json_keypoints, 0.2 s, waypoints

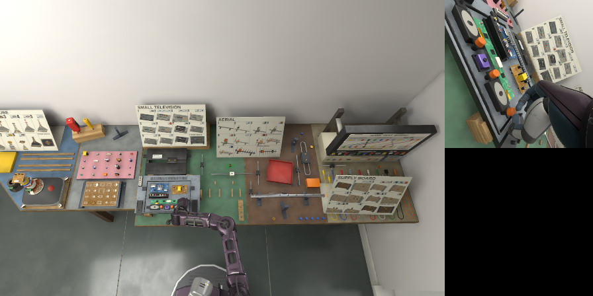R 534 106 864, 8 -32 -94, 96 27 0, 3, tips 14 25 91, 16 45 92, 6 36 62, -8 33 55, -18 33 50. Base. Camera 130 -82 2472, 43 -1 -90, -1 -100 1
{"arm": {"points": [524.3, 144.3, 977.7, 523.2, 103.1, 864.4, 545.6, 109.3, 864.4], "thumb": [14.3, 24.6, 90.6], "index": [16.1, 44.7, 91.9], "middle": [5.6, 36.2, 61.9], "ring": [-8.1, 33.5, 55.4], "little": [-18.3, 33.0, 49.7]}, "base": [0.0, 0.0, 0.000]}

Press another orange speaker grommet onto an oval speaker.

{"arm": {"points": [523.9, 144.3, 973.2, 524.4, 103.6, 859.9, 543.6, 108.9, 859.9], "thumb": [15.3, 31.6, 88.6], "index": [17.1, 41.7, 88.9], "middle": [5.5, 36.2, 60.9], "ring": [-8.1, 33.7, 54.9], "little": [-17.3, 33.0, 48.7]}, "base": [0.1, 0.0, 0.000]}
